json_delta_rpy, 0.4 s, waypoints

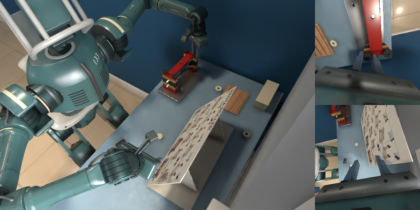R 458 -90 278, -7 57 -82, 100 5 -5, 50. L 270 521 142, 0 0 -100, -90 44 0, 25. Base. Camera 695 -306 950, -39 46 -80, 81 58 -7

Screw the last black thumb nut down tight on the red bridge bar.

{"right": {"position": {"x": -0.1, "y": -0.2, "z": -0.1}}, "left": {"position": {"x": 0.1, "y": 0.0, "z": 1.0}, "rotation": {"roll": -0.2, "pitch": 0.5, "yaw": -50.6}, "grip": 0.36}, "base": {"forward": -0.1, "left": -0.2, "turn_left": 0.0}}
